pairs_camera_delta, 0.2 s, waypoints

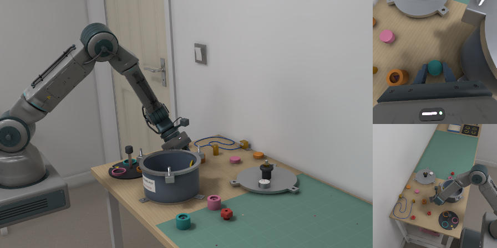R 17 151 1546, 55 84 -1, -48 30 -82, 39. Camera 645, -5 -95 -31

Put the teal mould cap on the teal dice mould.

position x=+0 y=-8 z=-3 grip=-4
